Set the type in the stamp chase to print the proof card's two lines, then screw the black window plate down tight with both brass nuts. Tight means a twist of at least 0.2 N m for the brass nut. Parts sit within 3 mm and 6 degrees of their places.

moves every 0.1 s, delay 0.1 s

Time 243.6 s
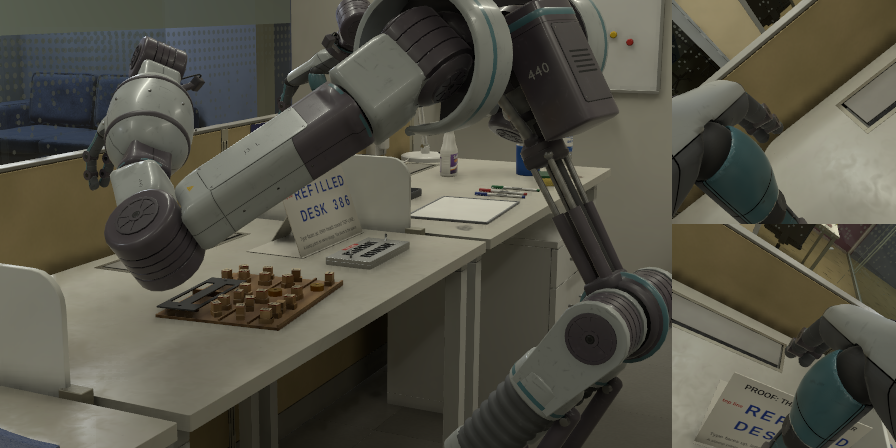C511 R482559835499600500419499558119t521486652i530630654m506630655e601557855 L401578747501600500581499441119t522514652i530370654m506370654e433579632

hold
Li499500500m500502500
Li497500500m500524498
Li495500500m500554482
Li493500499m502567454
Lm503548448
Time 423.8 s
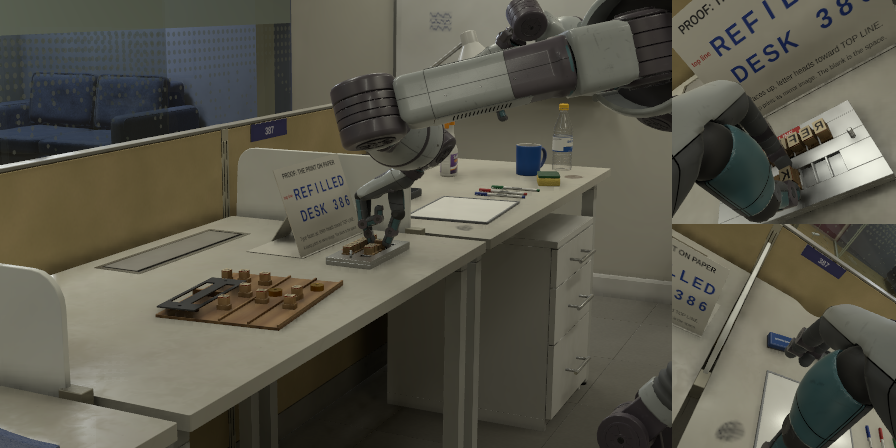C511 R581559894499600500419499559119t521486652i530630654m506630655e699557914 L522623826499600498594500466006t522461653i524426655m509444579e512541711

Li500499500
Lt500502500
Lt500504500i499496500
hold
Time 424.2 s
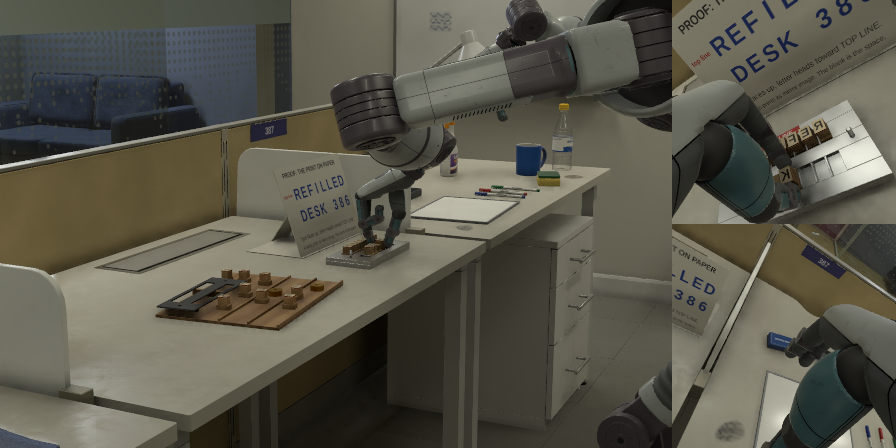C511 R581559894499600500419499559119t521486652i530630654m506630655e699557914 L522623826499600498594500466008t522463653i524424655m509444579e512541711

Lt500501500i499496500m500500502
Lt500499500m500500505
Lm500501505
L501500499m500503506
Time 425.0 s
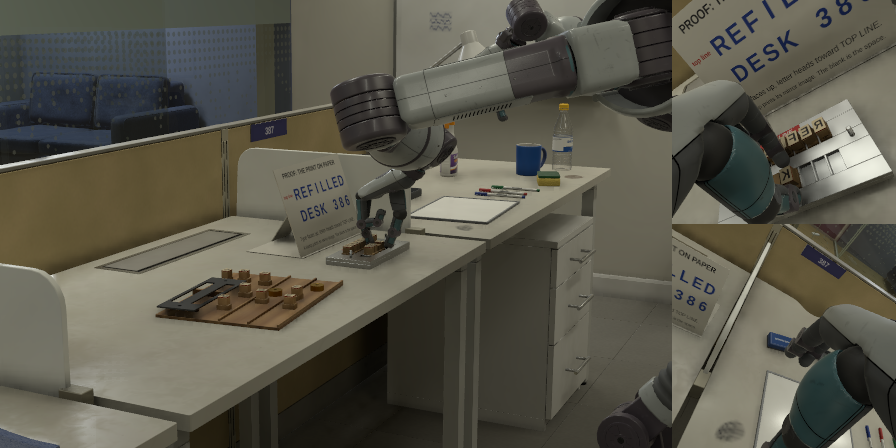C511 R581559894499600500419499559119t521486652i530630654m506630655e699557914 L523623826499600498594500466010t522464653i523420655m509447588e512541711

hold
L500498500m499499502
L500492500m499499502e499494500
L499485499e498489498
L495478497500499500500m500499502e497485494
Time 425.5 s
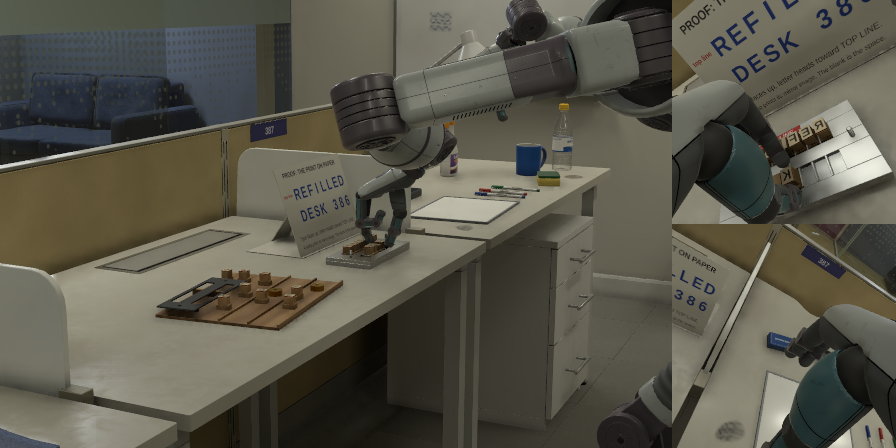C511 R580559894499600500419499559119t521486652i530630654m506630655e699557914 L523621826499600498594500466011t522464653i523420655m508446591e512539710

L488477491500496499500
L473481480500488500500
L459488470501480500500e501493477
L449495461501472500500e502496477
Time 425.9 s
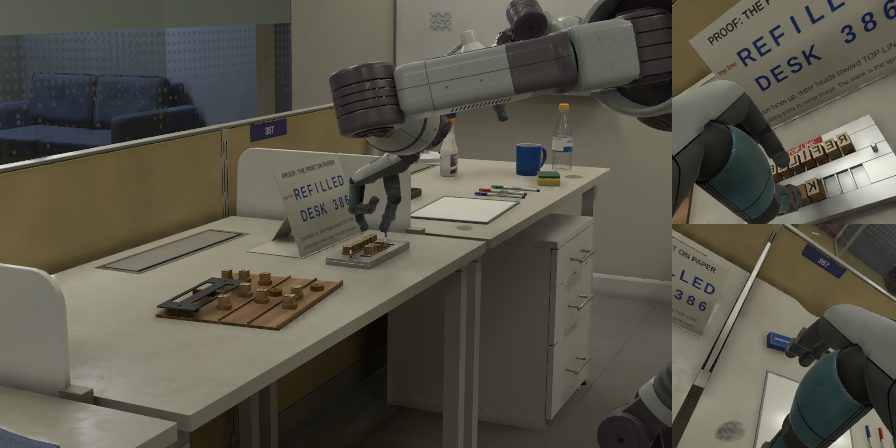C511 R581559894499600500419499559119t521486652i530630654m506630655e699557914 L515612820499600498597500476011t522464653i523420655m508446593e512535704

L444498458501466500500e502498481
L442501456500464500500e503503485
L441502457500463500500e502502489
L441502457500463500500e502502491
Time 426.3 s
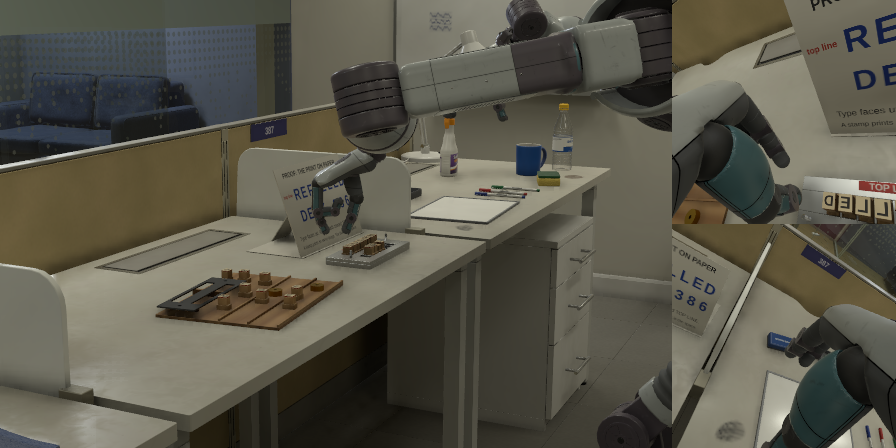C511 R581559894499600500419499559119t521486652i530630654m506630655e699557914 L493612803500600500597500522011t522464653i523420655m508446593e513535696

L441502456500463501500e501502496
L441501456499464501500e501502499
L443503457499464500500e500503503
L444503459500465500500e499504507
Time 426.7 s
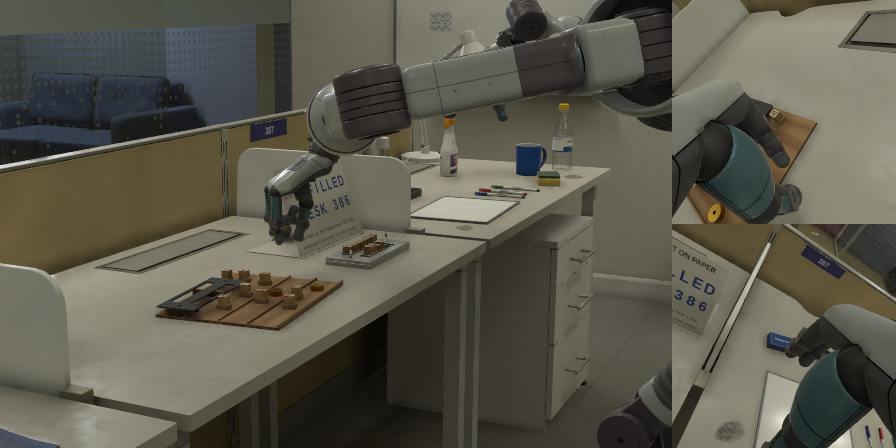C511 R581559894499600500419499559119t521486652i530630654m506630655e700557914 L469612786501600500574499567011t522464653i523420655m508446593e513536694

L449506462500469500500e499505509
L457509469499478501500e499505510
L469513477499486501500e500505507
L483514487
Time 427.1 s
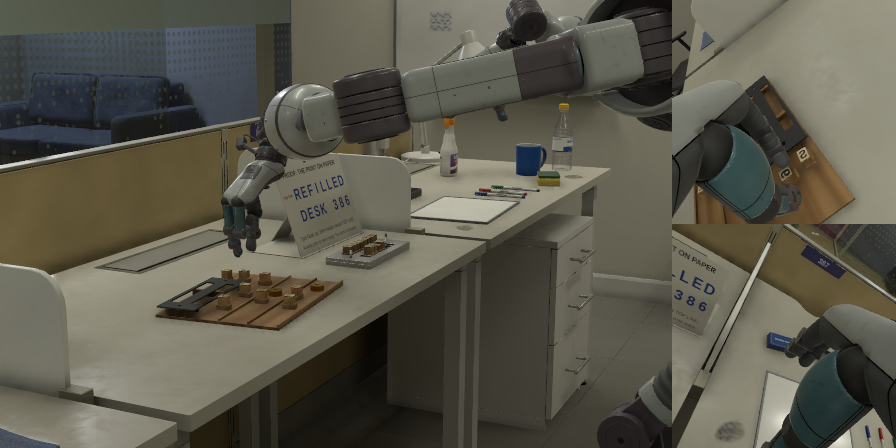C511 R580559894499600500419499559119t521486652i530630654m506630655e699557914 L450615771501600501543499590011t522464653i523420655m508446593e513537697

L492512495500498501500
hold
hold
hold
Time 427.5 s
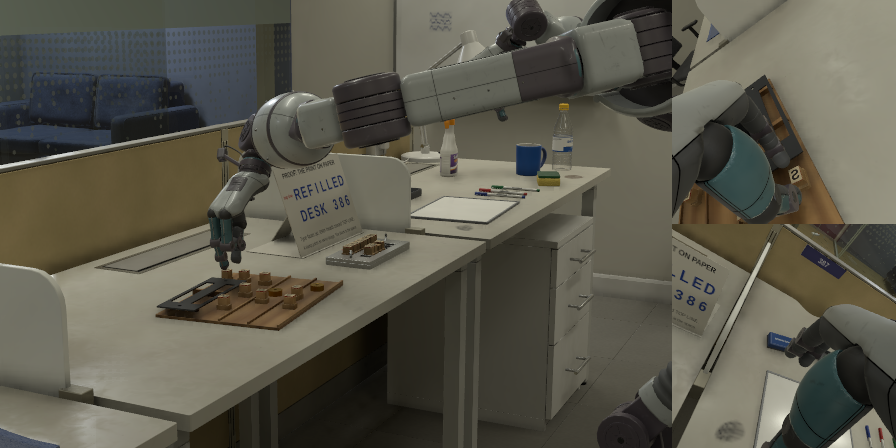C511 R581559894499600500419499559119t521486652i530630654m506630655e699557914 L447619769501600501540499592011t522464653i523420655m508446593e513539698

hold
L498502499
L497504499
L497509499
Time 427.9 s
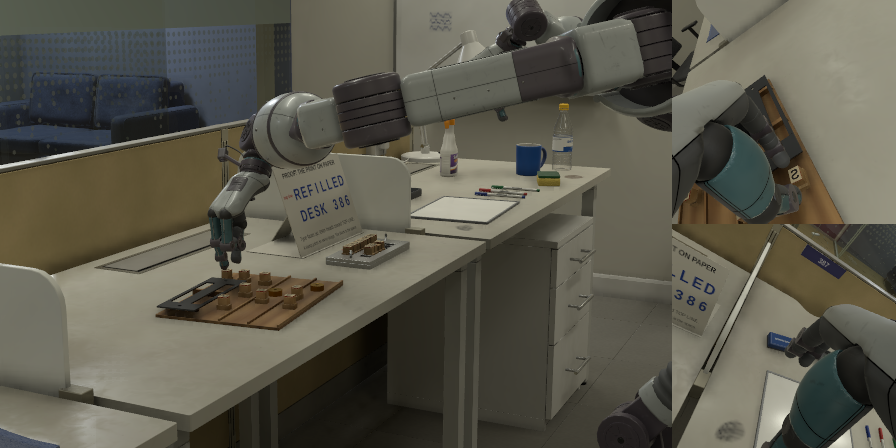C511 R581559894499600500419499559119t521486652i530630654m506630655e699557914 L446619769500600500540499592011t522464653i523420655m508446593e513539698

L499512500
L500512500
L500509500
hold
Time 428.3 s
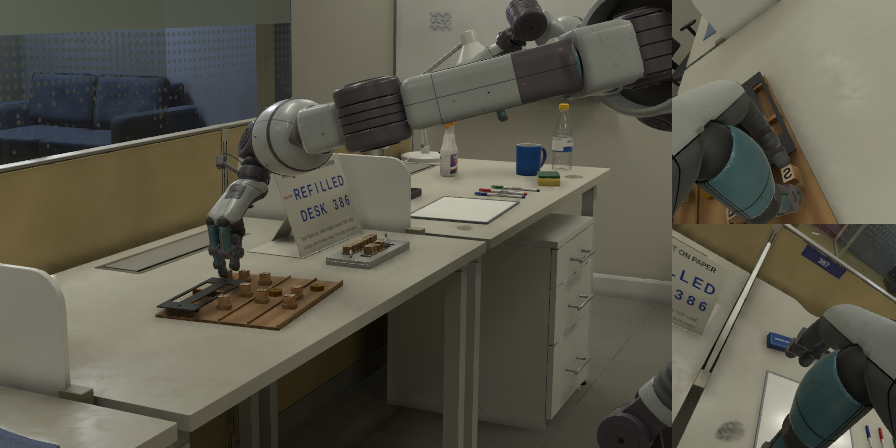C511 R581559894499600500419499559119t521486652i530630654m506630655e699557914 L446624769501600500540499592011t522464653i523420655m508446593e514541699

hold
hold
hold
Lt500499500i501503500
Lt500496500i501506500
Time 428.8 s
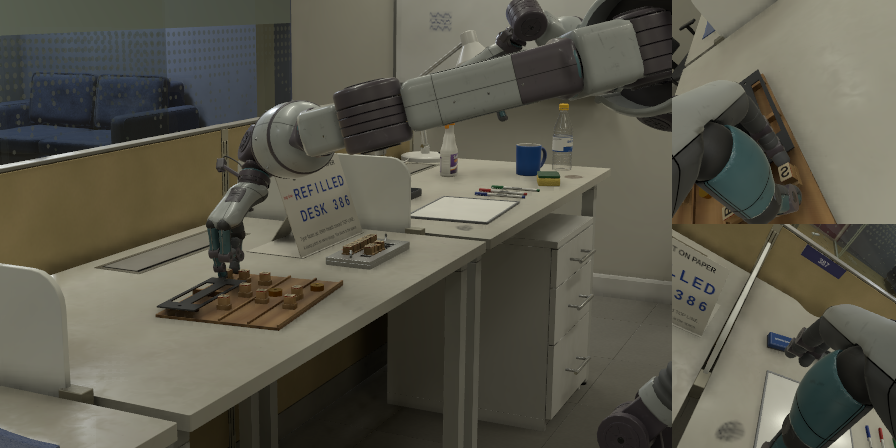C511 R581559894499600500419499559119t521486652i530630654m506630655e699557914 L446624769500600501540499592011t522464653i523420655m508446593e514541699

Li501507500
Lt500496500i501507500
Lt500501500i500502499
Lt500495499i501506498m500500499
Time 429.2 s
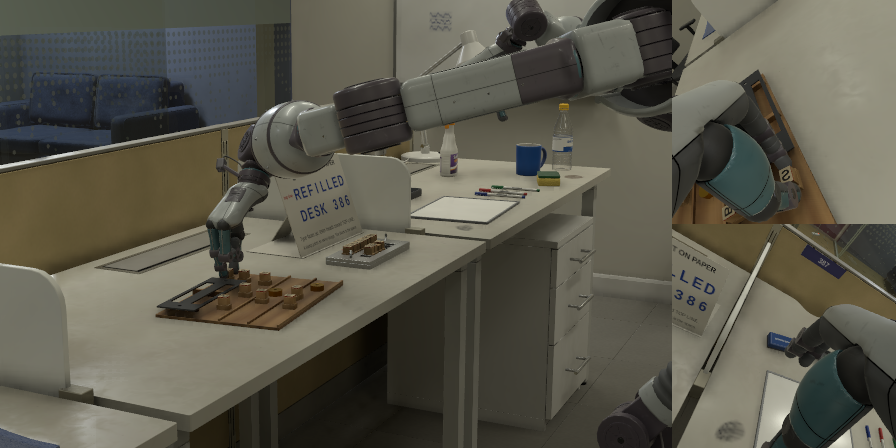C511 R581559894499600500419499559119t521486652i530630654m506630655e699557914 L446624769500600501540499592006t522462653i524426656m508446593e514541699

Lt501489497i502510496m500501496
Lt501485496i502513496
Lm500500496
Li502513496m500500496
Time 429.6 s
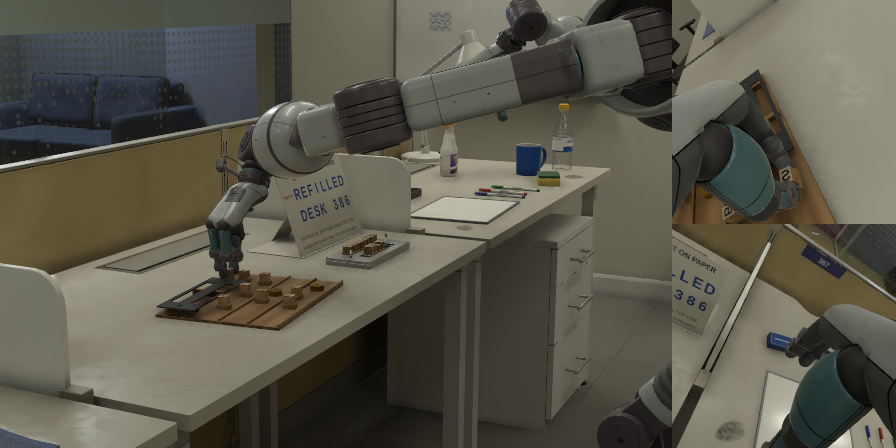C511 R581559894499600500419499559119t521486652i530630654m506630655e699557914 L446624769500600501540499592003t521460653i524427655m508446589e514541699

Lm500500496
Lt502487496m500500496
hold
Lm500500496
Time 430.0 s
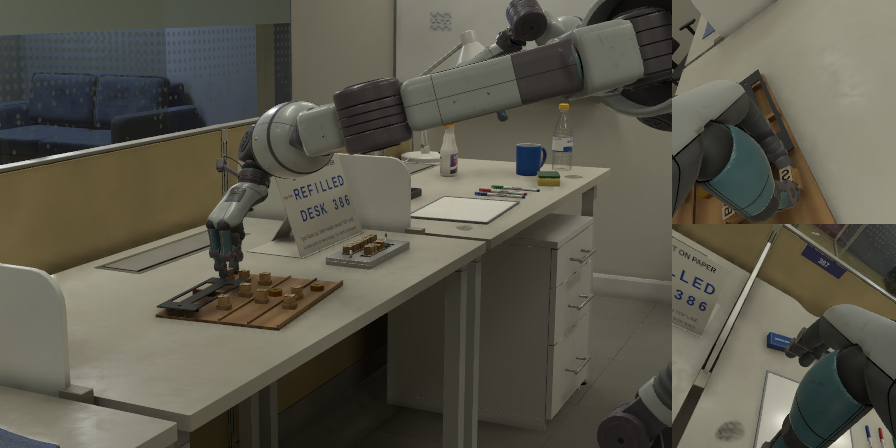C511 R581559894499600500419499559119t521486652i530630654m506630655e699557914 L446624769500600501540499592003t521460653i525427655m508446584e514541699

L500499500
L500494500m500500496
L500487501
L502479502499501500500t503487496m500499498
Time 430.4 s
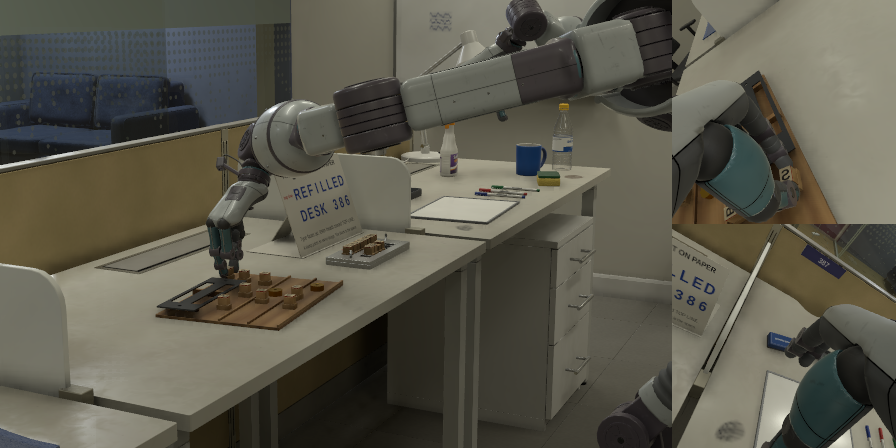C511 R580559894499600500419499559119t521486652i530630654m506630655e699557914 L446622769500600501540499592003t521460653i525427655m509446580e513540698

L507474506499502500500e498487497
L520476515499508500500e498487496
L533481527498515500500e499490497
L546490536497524499500e499495501
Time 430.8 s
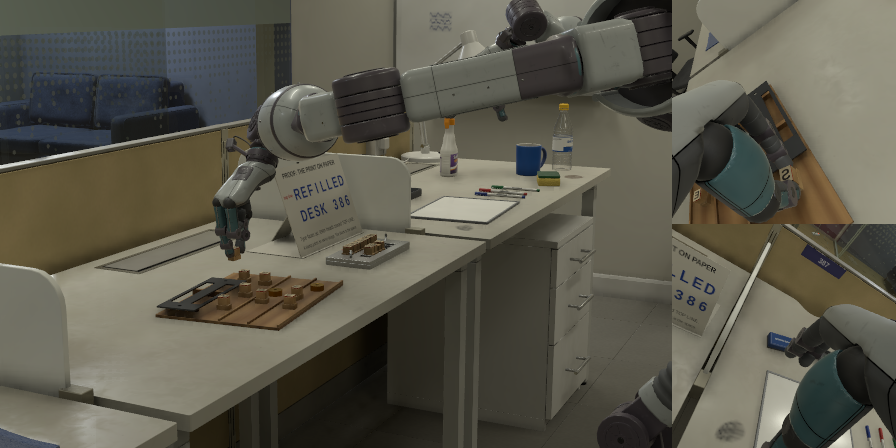C511 R581559894499600500419499559119t521486652i530630654m506630655e699557914 L453613774500600499550501587003t522460653i525427655m509445579e513536697

L551493542496530498500e498494505
L555497544495533497500e498496507
L555497545496534496500e498497511
L555498545496534496500e498497513
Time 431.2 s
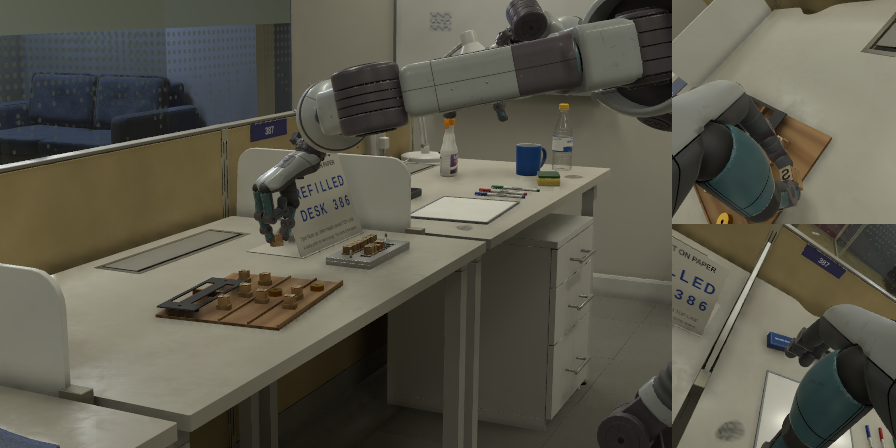C511 R581559894499600500419499559119t521486652i530630654m506630655e699557914 L475611792501600492582504557003t522460653i525427655m509445579e512534700

L554497544497533495500e497495515
L555498544497533495500e497496518
L555498544497533494500e498498521
L555497545497534494500e498497523
